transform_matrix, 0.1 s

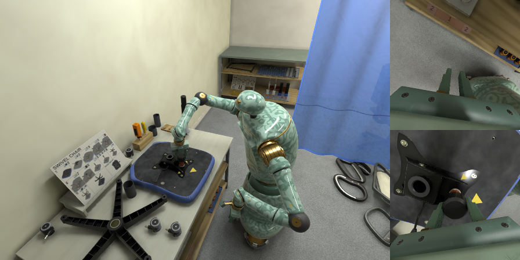R 612 -63 797, 0 0 -100, -100 -9 0, 49. L 364 301 600, 22 -2 -98, -25 -97 -4, 18. Base. Camera 605 1009 1745, -7 -82 -57, -99 12 -5
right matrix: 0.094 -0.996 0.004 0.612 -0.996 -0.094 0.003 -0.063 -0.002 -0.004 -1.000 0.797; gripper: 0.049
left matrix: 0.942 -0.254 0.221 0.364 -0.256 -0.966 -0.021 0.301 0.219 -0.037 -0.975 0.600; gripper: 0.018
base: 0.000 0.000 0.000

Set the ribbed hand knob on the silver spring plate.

right matrix: 0.088 -0.996 0.021 0.613 -0.996 -0.088 0.011 -0.062 -0.009 -0.022 -1.000 0.797; gripper: 0.039
